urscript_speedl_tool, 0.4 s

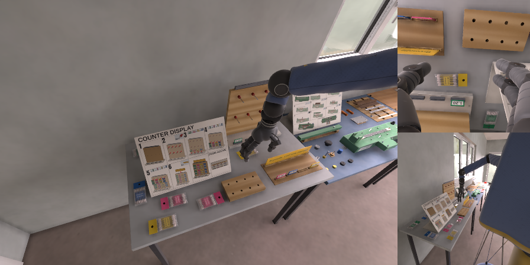R 276 661 531, 0 100 0, -95 0 -32, 114, tips 0 -70 177, 15 66 178, -15 66 178. Base. Camera 1595, 0 70 71, 100 0 0

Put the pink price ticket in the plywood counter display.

speedl(in_tool([0.000, 0.000, 0.000, 0.00, 0.00, 0.00]), a=5)
rq_move(108)
set_thumb([0.000, 0.022, 0.001])
set_index([0.000, -0.034, 0.000])
set_middle([0.000, -0.035, 0.000])
set_base([0.000, 0.000, 0.000])
